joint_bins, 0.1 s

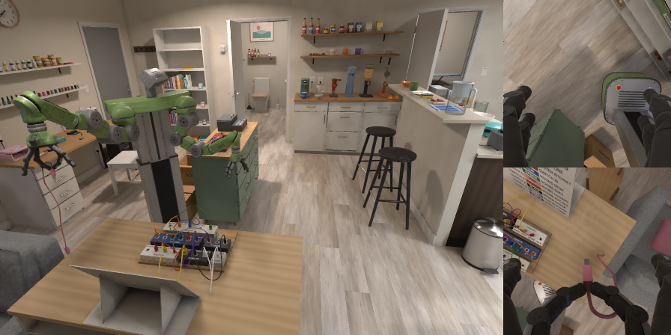R joints 42 104 16 3 74 -159 133, 534 -585 1330, 13 -3 -99, -24 -97 -1, 126, tips 18 -83 142, 18 82 143, -18 10 145, -18 -8 143. L joints 34 -38 91 65 74 -164 131, 364 384 940, 0 0 -100, 0 -100 0, 126, tips 18 74 147, 18 -74 147, -18 -74 147, -18 74 147. Torso joints 700. Base. Camera 1822 -496 1775, -75 51 -43, 58 81 -4

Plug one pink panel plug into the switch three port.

126 139 102 138 125 127 129 254 128 128 128 128 128 128 128 128 128 128 128 128 128 128 128 128 128 128 128 255 128 128 128 128 128 128 128 128 128 128 128 128 128 128 128 128
